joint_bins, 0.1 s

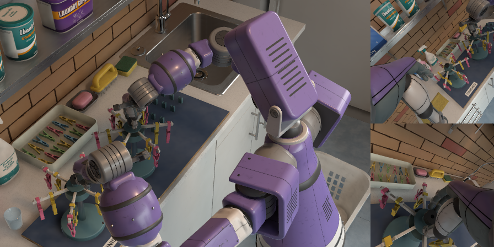R joints 114 13 -106 85 72 -93 112, 531 -43 227, 0 0 -100, 75 -66 0, 37, tips 15 20 124, 24 73 125, 6 73 125, -10 41 62. L joints 91 82 -29 101 102 -105 1, 329 399 449, 0 0 -100, -92 39 0, 90, tips 15 6 124, 23 -99 125, 6 -99 125, -10 -40 66. Torso joints 533. Base. Camera -263 1072 1477, 35 -65 -68, -88 -48 1

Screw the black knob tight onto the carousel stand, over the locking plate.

127 140 130 140 120 148 99 100 128 128 128 128 128 128 128 128 128 128 128 128 128 128 128 128 128 128 128 239 128 128 128 128 128 128 128 128 128 128 128 128 128 128 128 128
